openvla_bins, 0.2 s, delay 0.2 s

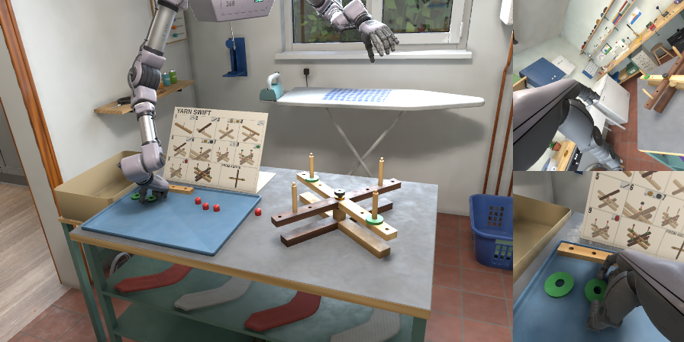R -383 104 1510, -23 80 55, 61 -31 72, 23, tips 15 20 108, 23 72 109, 5 43 71, -11 40 63, -27 38 57. L 430 -407 1458, 33 94 6, -7 -4 100, 96, tips 15 12 123, 26 -105 124, 5 -106 125, -16 -106 122, -40 -102 103. Base. Camera 691, -7 -91 -41

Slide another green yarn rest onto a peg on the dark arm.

143 116 112 129 144 135 18 128 129 128 128 128 128 128 128 127 128 128 127 128 129 127 128 128 128 128 128 128 255 128 128 128 128 128 128 128 128 128 128 128 128 128 128 128 128 128 128
